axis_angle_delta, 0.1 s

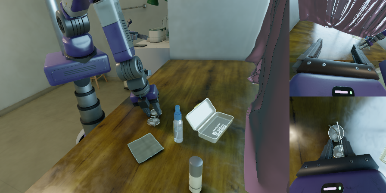R 203 -520 798, 35 12 -93, 76 -61 21, 33. L 437 32 1004, 36 -92 -16, -90 -39 18, 94. Camera -50 -1037 1164, 35 82 -45, 89 -45 -11

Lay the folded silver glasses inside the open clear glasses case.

right position: 0.0 0.0 -0.3; rotation: -0.88 -0.23 -0.42 0.1
left position: 0.0 0.0 0.0
